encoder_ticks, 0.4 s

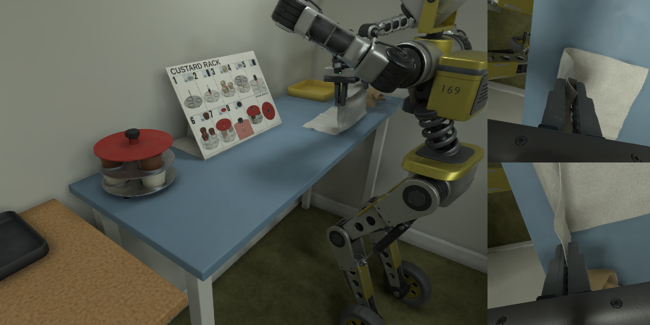R joints 122 51 -116 126 -70 81 -32, 325 -187 120, -10 -2 -100, 98 17 -10, 2. L joints 122 31 -110 132 -66 69 11, 266 80 119, -9 -2 -100, 98 18 -9, 10. Torso joints 349. Base. Camera -343 1077 463, 66 -59 -46, -66 -75 0
3431,2624,726,3482,1255,2971,1687,2,3434,2397,793,3548,1302,2836,2177,10,349,0,0,2048

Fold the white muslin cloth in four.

3393,2571,707,3390,1274,2967,1635,0,3385,2409,770,3482,1305,2850,2097,5,351,0,0,2048
